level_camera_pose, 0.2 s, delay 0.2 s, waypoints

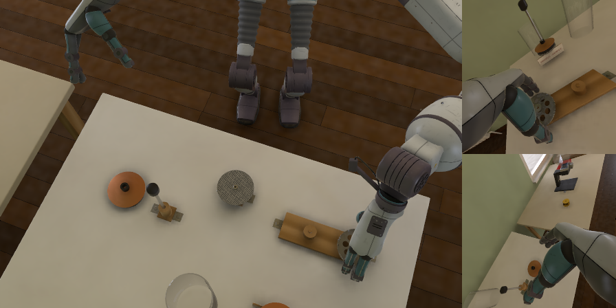R -319 871 593, 24 58 -78, -91 42 3, 119, tips 21 -14 152, 30 130 154, 6 130 155. L 256 1147 258, 0 100 -1, 36 1 93, 103, tips 22 4 153, 30 -120 155, 6 -120 155. Base. Camera 2011, -4 92 40, 100 4 0
R420718398524558422409542503119t500500500i500500500m500500500 L564787315500600499536501593103t500500500i500500500m500500500 B500500500

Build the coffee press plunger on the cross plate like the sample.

L564787315500600499537501593087t500490500i500509500m500508500 B501500500
